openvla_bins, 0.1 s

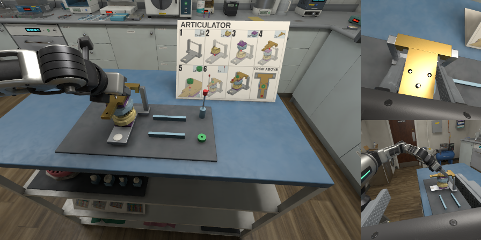R 249 -70 175, -98 -7 16, 15 -78 61, 110. L -191 -87 476, 4 1 100, 100 5 -4, 51. Base. Camera 416, 0 -71 -71

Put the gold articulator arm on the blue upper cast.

128 128 128 128 128 128 255 128 128 128 128 128 128 96 128 128 128
